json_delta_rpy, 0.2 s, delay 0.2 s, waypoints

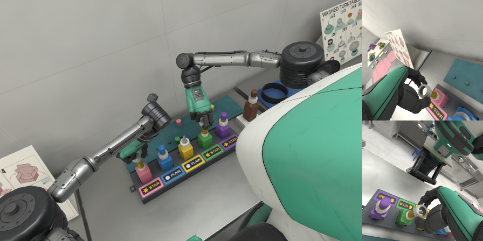R 482 -93 181, 0 0 -100, -98 21 0, 27, tips 15 26 124, 24 68 125, 6 69 125, -10 43 56, -22 42 51. L 482 176 180, 0 0 -100, -45 -89 0, 27, tips 15 -26 124, 24 -68 125, 6 -68 125, -10 -43 56, -22 -41 51. Base. Camera 45 194 776, 61 -27 -74, -50 -86 -10

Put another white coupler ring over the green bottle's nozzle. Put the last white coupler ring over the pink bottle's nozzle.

{"right": {"position": {"x": 0.0, "y": 0.0, "z": -4.0}, "rotation": {"roll": -0.2, "pitch": 0.1, "yaw": 0.0}, "grip": 0.13, "thumb": {"thumb_x": 1.7, "thumb_y": 16.1, "thumb_z": -4.1}, "index": {"index_x": -1.1, "index_y": -8.1, "index_z": -1.9}, "middle": {"middle_x": -0.2, "middle_y": -8.3, "middle_z": -3.2}, "ring": {"ring_x": -0.1, "ring_y": 0.3, "ring_z": -0.2}, "little": {"little_x": 0.7, "little_y": -1.0, "little_z": 1.0}}, "left": {"position": {"x": 0.0, "y": 0.0, "z": -4.0}, "rotation": {"roll": -0.1, "pitch": 0.3, "yaw": -0.4}, "grip": 0.14, "thumb": {"thumb_x": 1.8, "thumb_y": -15.0, "thumb_z": -4.0}, "index": {"index_x": -1.3, "index_y": 8.9, "index_z": -2.1}, "middle": {"middle_x": -0.1, "middle_y": 8.0, "middle_z": -2.9}, "ring": {"ring_x": -0.1, "ring_y": -0.3, "ring_z": -0.3}, "little": {"little_x": 0.7, "little_y": 0.9, "little_z": 1.0}}, "base": {"forward": 0.3, "left": 0.0, "turn_left": 0.0}}
